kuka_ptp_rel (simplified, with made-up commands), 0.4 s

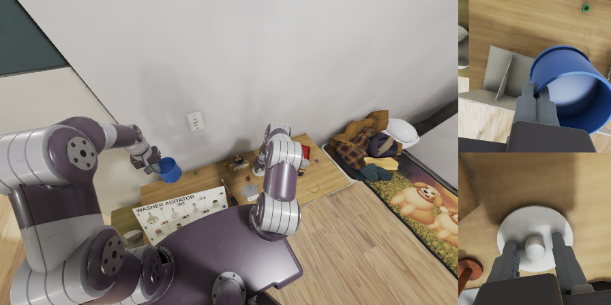R joints 33 65 39 60 1 16 -33, 399 -405 27, 0 0 -100, -1 -100 0, 40. L joints -6 9 32 97 0 42 6, 425 147 363, 1 -1 -100, 0 -100 1, 5. Torso joints 864. Base. Camera 11 -29 949, 53 -21 -82, -37 -93 0

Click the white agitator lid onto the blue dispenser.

R: PTP_REL {A1 -0.06, A2 0.27, A3 -0.09, A4 -0.21, A5 0.02, A6 0.08, A7 0.04}
R: GRIP(15.8)
L: PTP_REL {A1 -0.01, A2 0.06, A3 -0.02, A4 -0.06, A5 -0.01, A6 0.03, A7 0.02}
L: GRIP(0.0)
